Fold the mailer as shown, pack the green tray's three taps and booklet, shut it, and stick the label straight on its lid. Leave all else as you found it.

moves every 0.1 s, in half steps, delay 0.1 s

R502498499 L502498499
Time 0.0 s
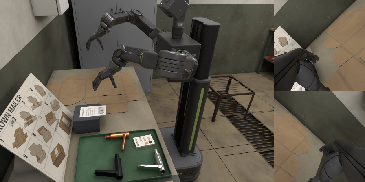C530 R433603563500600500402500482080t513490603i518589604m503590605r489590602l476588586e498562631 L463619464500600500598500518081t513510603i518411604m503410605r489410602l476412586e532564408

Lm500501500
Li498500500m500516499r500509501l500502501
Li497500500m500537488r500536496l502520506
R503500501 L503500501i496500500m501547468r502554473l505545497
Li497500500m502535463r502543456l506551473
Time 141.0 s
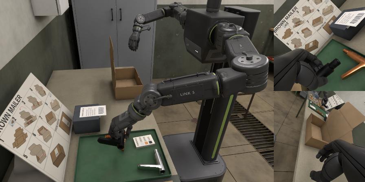C530 R500609586500600499467500406031t512517604i518562605m504561605r489562602l476563592e573549635 L490621382500600500600500503018t512477604i520447606m505446605r492466548l482465543e585558380

L529470636502540499500
L532484637502542499500
L533492639502542499500
L533496639502542499500e476496504
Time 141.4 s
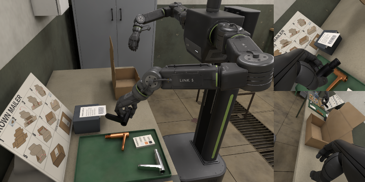C530 R500609586500600499467500406031t512517604i518562605m504561605r489562602l476563592e573549635 L494615404500600499598500480018t513477604i520447606m505446605r492465547l482465543e587557379

L534498640503540501500
L532498641503540501500
L532498641502540499500
L524498638500538500500
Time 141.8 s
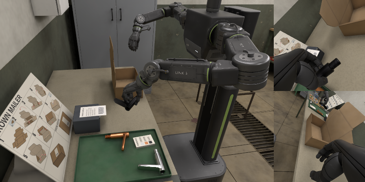C530 R500609586500600499467500406031t512517604i518562605m504561605r489562602l476563592e573549635 L499615427500600500591500458018t513477604i520447606m505446605r492465547l482465543e583556380

L517498637500532500500
L504500634500526500500
L494498634502520499500e403510543
L482498628503514501500e397508554
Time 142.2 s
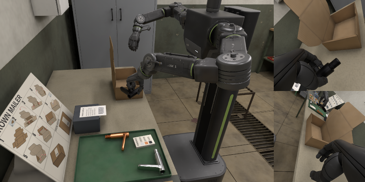C530 R500609586500600500467500406031t512517604i518562605m504561605r489562602l476563592e573549635 L501615452500600499580499440018t513477604i520447606m505446605r492465547l482465543e568559385

L475498627503510501500e395506564
L470500625501508502500
L469500623501506502500
L466500622501506502500
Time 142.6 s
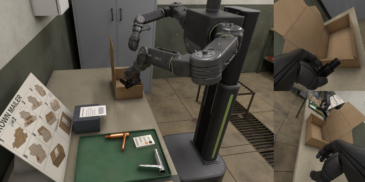C530 R500609587500600499467500406031t512517604i518562605m504561605r489562602l476563592e573549635 L496615474500600500576499435018t513477604i520447606m505446605r492465547l482465543e550560396

L466498622501506502500
L466498622e419508599
L468500621501506502500e427506602
L470512614e438510602
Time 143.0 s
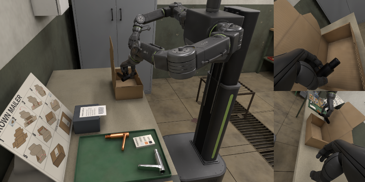C530 R500609587500600499467500406031t512517604i518562605m504561605r489562602l476563592e573549635 L490616494500600499574499433018t513477604i520447606m505446605r492465547l482465543e536562412

L472526604501504502500
L480554574
L488576542503502501500
L496594515
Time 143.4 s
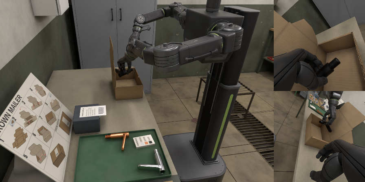C530 R500609587500600499467499406031t512517604i518562605m504561605r489562602l476563592e573549635 L486621511500600499573499431018t513477604i520447606m505446605r492465547l482465543e530567426

L500598500
L503588497
L503572497
L501556497e505526511
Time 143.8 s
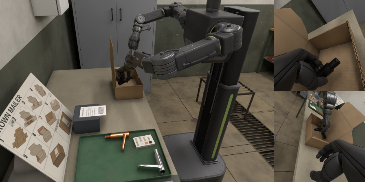C530 R500609586500600499467499406031t512517604i518562605m504561605r489562602l476563592e573549635 L485637512500600500572500431018t513477604i520447606m505446605r492465547l482465543e531576428

L503544497
L503528497
hold
hold
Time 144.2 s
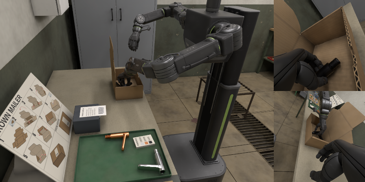C530 R500609587500600499467499406031t512517604i518562605m504561605r489562602l476563592e573549635 L485644512500600500572500431018t513477604i520447606m505446605r492465547l482465543e532579429

hold
Lt502484495i499509497m500507497
L501496497t500501500i500501500m500501500
Li500499500m500499500
L502492499t500501500i500498500m500498500
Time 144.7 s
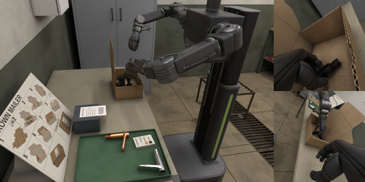C530 R500609587500600499467499406031t512517604i518562605m504561605r489562602l476563592e573549635 L485644512500600500572500431021t512479605i520446606m505445605r492465547l482465543e532579429

L502472499t500501500i500498500m500498500
L502446499t500502500i500497500m500497500
L502414499t500507499i500491499m500492500r500501503l500500501
L505392496l500501504
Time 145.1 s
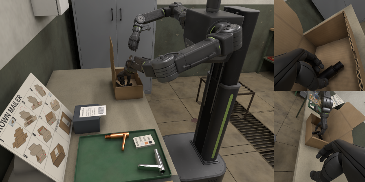C530 R500609587500600499467499406031t512517604i518562605m504561605r489562602l476563592e573549635 L485639512500600500572500431026t512481605i520443606m505442605r492465547l482465543e531577429

L508380483t500504500i500494500r500501506e492428473
L512386464500498500500l500501502
L523416429500494500500l500500501
L533452396499490498500r500500503l501501503
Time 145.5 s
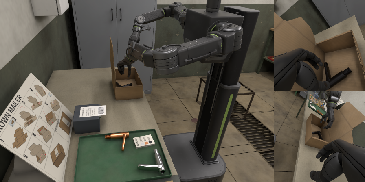C530 R500609587500600499467499406031t512517604i518562605m504561605r489562602l476563592e573549635 L486619507499600500573501432038t512486604i520435606m505436605r492466553l482467547e532565421

L538478374499488498500r500500502
L540490364499488498500
L541494361500488500500e587482394
L541496361500488500500
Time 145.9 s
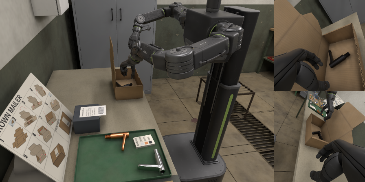C530 R500609586500600499467499406031t512517604i518562605m504561605r489562602l476563592e573549635 L493616486499600500578501437038t512486605i520435606m505436605r492466555l482468550e543562403

L542496363499488498500
L544496362499488498500
L543498361499486498500
L541500361499484498500
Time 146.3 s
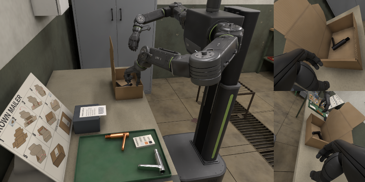C530 R500609587500600499467499406031t512517604i518562605m504561605r489562602l476563592e573549635 L499615463499600500582501443038t512486605i520435606m505436605r492466555l482468550e561560389

L541504361499480498500
L540508362499474498500
L540512362500470500500
L537516361500466500500
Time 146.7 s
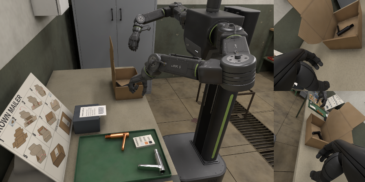C530 R500609586500600499467499406031t512517604i518562605m504561605r489562602l476563592e573549635 L506616440500600500589500454038t512486605i520435606m505436605r492466555l482468550e582558380

L538518363500464500500
L536518364499462498500
L536518364499462498500
L536518364497462499500
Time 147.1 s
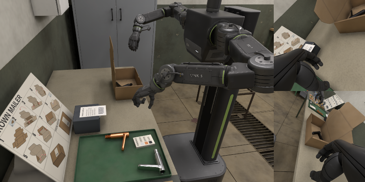C530 R500609586500600499467499406031t512517604i518562605m504561605r489562602l476563592e573549635 L512619418500600501597500474038t512486605i520435606m505436605r492466555l482468550e599557378

L536518364498462501500
L537518366498462501500
L537518366500462500500
L537518366499462498500
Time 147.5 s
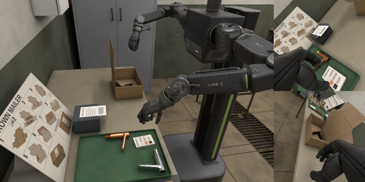C530 R500609586500600499467499406031t512517604i518562605m504561605r489562602l476563592e573549635 L517622398500600500600501493038t512486605i520435606m505436605r492466555l482468550e608555379

L536518364499462498500
Re501500502 L535516371498466501500e528500505
L525512408498474501500
L516504451
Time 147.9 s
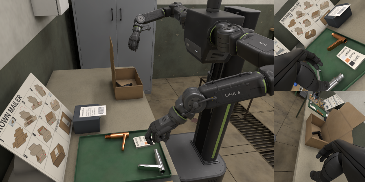C530 R500609586500600499467500406031t512517604i518562605m504561605r489562602l476563592e573549635 L523626374500600501599500515038t512486605i520435606m505436605r492466555l482468550e616554380

hold
hold
L501498502
hold
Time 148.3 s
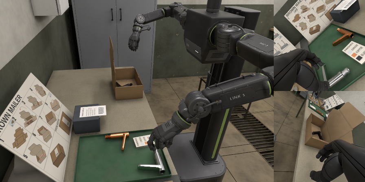C530 R500609586500600499467500406031t512517604i518562605m504561605r489562602l476563592e573549635 L524626372500600500598500518038t512486605i520435606m505436605r492466555l482468550e616554380

hold
hold
L501500502
hold
L500500500
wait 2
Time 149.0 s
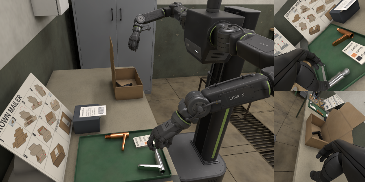C530 R500609586500600499467500406031t512517604i518562605m504561605r489562602l476563592e573549635 L524626372500600500598500518038t512486605i520435606m505436605r492466555l482468550e616554380

hold
L502526499
L501554497
L501570497
L501568497
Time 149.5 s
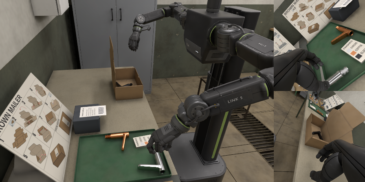C530 R500609586500600499467500406031t512517604i518562605m504561605r489562602l476563592e573549635 L524633371500600500598500518038t512486605i520435606m505436605r492466555l482468550e613555379

L502558499
L500548500
L497534499
L491522500
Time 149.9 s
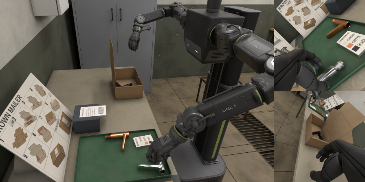C530 R500609586500600499467500406031t512517604i518562605m504561605r489562602l476563592e573549635 L523641371500600500598500518038t512486605i520435606m505436605r492466555l482468550e609557379

L490516498
L493516499
hold
Lt500499500
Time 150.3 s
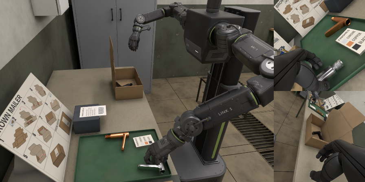C530 R500609586500600499467500406031t512517604i518562605m504561605r489562602l476563592e573549635 L522644371500600500598500518038t512486605i520435606m505436605r492466555l482468550e607558378

L501500502
hold
hold
hold
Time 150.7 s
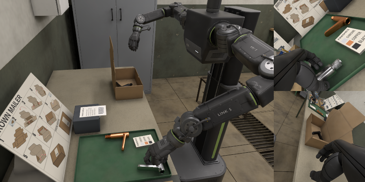C530 R500609586500600499467500406031t512517604i518562605m504561605r489562602l476563592e573549635 L522645371500600500598500518038t512486605i520435606m505436605r492466555l482468550e606558378

Lt500495500i500506500m500504500
hold
Lt501500500i500506500m500504501
Lt500501500i500507500m500504501
Lt500502500i500506500m500505500
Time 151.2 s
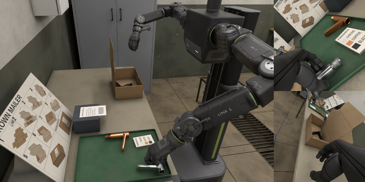C530 R500609586500600499467500406031t512517604i518562605m504561605r489562602l476563592e573549635 L522645371500600500598500518030t513484605i520442606m505440606r492466555l482468550e606558378

Li500507500m500506500
Li500507500m500506500
Li500507500m500506500
Li500502499m500506499
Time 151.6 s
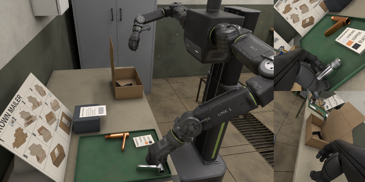C530 R500609586500600499467500406031t512517604i518562605m504561605r489562602l476563592e573549635 L522645371500600500598500518025t513485605i520449606m505446606r492466555l482468550e606558378

Lm500506500
Lm500506500
Lt501492499i499504499m500502499
Lt502480495i498509497m500506495r500500498l500499499
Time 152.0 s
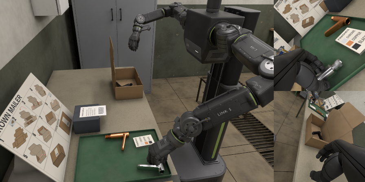C530 R500609586500600499467500406031t512517604i518562605m504561605r489562602l476563592e573549635 L522644371500600500598500518022t512486605i520451605m505452606r492466555l482468550e606558378

Lt503470491i497514495m499511493l500500498
Lt503468489i497515494m499513492r500500497
Li497516494m499514493l501500498
Li497516493r500500498l501500498
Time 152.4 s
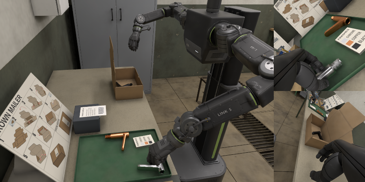C530 R500609586500600499467500406031t512517604i518562605m504561605r489562602l476563592e573549635 L522645371500600500598500518018t513482604i519452605m507452605r492466553l482467548e606558378

Lr500500498
Lr500500498l500500498
hold
L502494499r500500498l500500498
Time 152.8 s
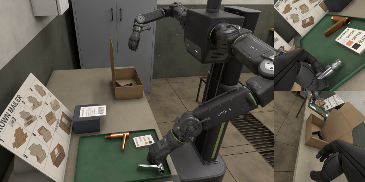C530 R500609586500600499467500406031t512517604i518562605m504561605r489562602l476563592e573549635 L522645371500600500598500518018t512483604i516453605m508452605r492466550l483467545e606558378

L501470502500502500500
L500440509
L493412534500508500500i500516493m497514492r500499499l500499499
L485396561500514500500
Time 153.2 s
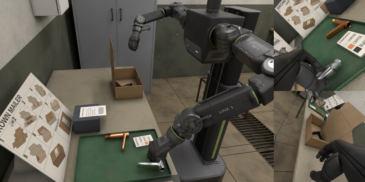C530 R500609586500600500467500406031t512517604i518562605m504561605r489562602l476563592e573549635 L521637372500600500599500516018t513483604i515452605m506453605r492466549l482467544e609557379

L480394583500520500500
L475400596500524500500t501469489i503519491m503510494r499499499l500499499
L475414607500526500500t498469489m504509495
L474430619500526500500
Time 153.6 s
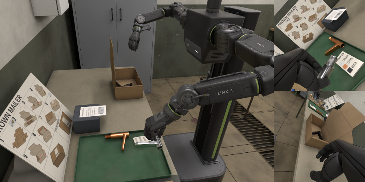C530 R500609586500600499467500406031t512517604i518562605m504561605r489562602l476563592e573549635 L517621387500600500600500504017t515483604i516452606m505453605r492465548l482466543e611555379

L476452629500528500500t497469489i500517492m499512494r500499499l500499500
L477470635501528502500i500516493m498514493
L478486639501530502500e434506494
L479494640503530501500t504470490i495511496m501515492e422504497
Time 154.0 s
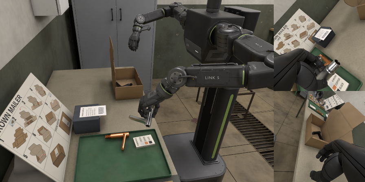C530 R500609586500600500467500406031t512517604i518562605m504561605r489562602l476563592e573549635 L513615406500600499600500490017t508482604i524455605m503451606r492464547l482465543e607555378

L479496640502530499500t507470490i494507497e413504501
L481498640500528500500t508470490i494509496m501516491e403506508
L480498638500528500500i495513494
L480496638501526502500
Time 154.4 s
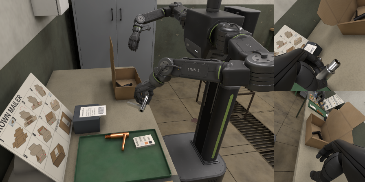C530 R500609586500600500467500406031t512517604i518562605m504561605r489562602l476563592e573549635 L509615432500600499596500472017t509481604i521452606m507451606r492464547l482465543e589557379

L479498636503522501500t506471490i496515493m497516490
L476496633501518502500
L475498631500514500500e379514549
L473498628500510500500e380512560
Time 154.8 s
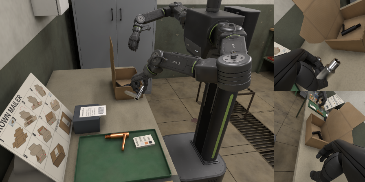C530 R500609586500600500467500406031t512517604i518562605m504561605r489562602l476563592e573549635 L504615455500600500592500461017t511482604i520452606m506452605r492464547l482465543e569559385

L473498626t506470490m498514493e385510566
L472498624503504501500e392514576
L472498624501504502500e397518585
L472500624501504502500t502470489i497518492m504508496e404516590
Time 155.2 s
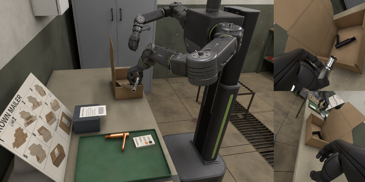C530 R500609587500600499467500406031t512517604i518562605m504561605r489562602l476563592e573549635 L500615473501600500591499458016t514482605i520451606m501455604r492464547l482465543e554561393

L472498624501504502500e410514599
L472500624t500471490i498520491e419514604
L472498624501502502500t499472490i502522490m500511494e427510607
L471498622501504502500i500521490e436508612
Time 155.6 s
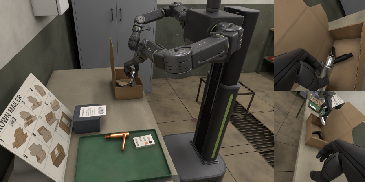C530 R500609587500600499467500406031t512517604i518562605m504561605r489562602l476563592e573549635 L494616494500600499590499456016t514480604i519451606m505453605r492464547l482465543e539563409

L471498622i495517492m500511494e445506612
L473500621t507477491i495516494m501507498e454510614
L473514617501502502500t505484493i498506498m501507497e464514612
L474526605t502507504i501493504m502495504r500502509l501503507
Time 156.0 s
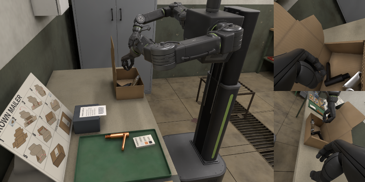C530 R500609587500600499467500406031t512517604i518562605m504561605r489562602l476563592e573549635 L489616518500600499589499455000t511465601i517463603m504461602r492464547l482465543e527565433

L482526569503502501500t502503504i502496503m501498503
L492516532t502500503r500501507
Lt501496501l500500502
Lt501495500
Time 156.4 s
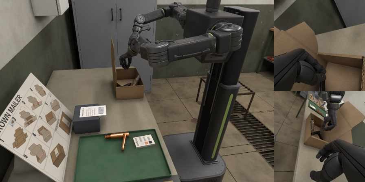C530 R500609587500600499467499406031t512517604i518562605m504561605r489562602l476563592e573549635 L486620527500600500589500454000t512468605i519459605m505458606r492466556l482468550e525567442

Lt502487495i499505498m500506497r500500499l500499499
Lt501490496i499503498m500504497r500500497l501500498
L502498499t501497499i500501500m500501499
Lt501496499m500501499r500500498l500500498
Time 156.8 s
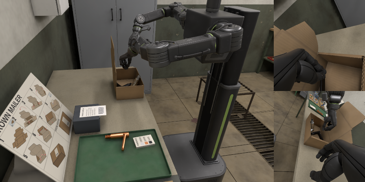C530 R500609587500600499467499406031t512517604i518562605m504561605r489562602l476563592e573549635 L486620527500600500589500454000t512466604i519460605m505459605r492466553l483467548e525568442

Lr500500498l500500499
L506496493498512496500t501500499i501495501m500497500r500500499
L510496487499526492500t500512501i502486502m501485502r500500501l500500501
L512494484497538488500t500522500i501475500m500479501l500500502
